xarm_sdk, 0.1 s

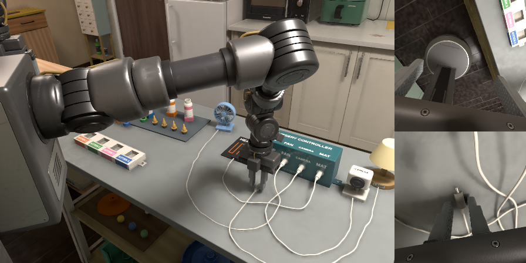R 166 -675 26, 0 0 -100, -79 -61 0, 24. L 383 -55 366, 0 0 -100, 0 -100 0, 110. Base. Camera -495 -328 665, 83 -21 -52, -27 -96 -5
right.set_servo_cartesian([166.5, -675.4, 26.4, 180.0, 0.3, -52.6])
right.set_gripper_position(188)
left.set_servo_cartesian([383.2, -54.7, 365.5, -179.9, 0.0, 0.0])
left.set_gripper_position(850)
base.move(0.0, 0.0, 0.0)

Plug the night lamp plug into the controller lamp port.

right.set_servo_cartesian([166.2, -675.3, 14.5, 180.1, 0.1, -52.5])
left.set_servo_cartesian([383.1, -54.6, 365.5, -180.0, 0.0, 0.0])
base.move(0.1, 0.0, 0.0)
